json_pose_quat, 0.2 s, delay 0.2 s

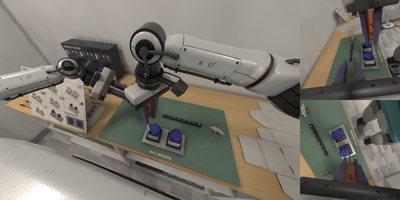R 345 92 217, 0 0 -100, -85 53 0, 25. L 431 187 215, 26 -79 -55, -96 -18 -19, 20. Base. Camera 145 25 545, 64 21 -74, 31 -95 0
{"right": {"position": [0.345, 0.092, 0.217], "rotation": [0.001, 0.486, -0.874, -0.001], "gripper": 0.025}, "left": {"position": [0.431, 0.187, 0.215], "rotation": [0.233, 0.650, -0.594, 0.413], "gripper": 0.020}, "base": [0.000, 0.000, 0.000]}

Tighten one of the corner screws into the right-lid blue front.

{"right": {"position": [0.345, 0.092, 0.210], "rotation": [-0.002, 0.186, -0.983, 0.000], "gripper": 0.000}}
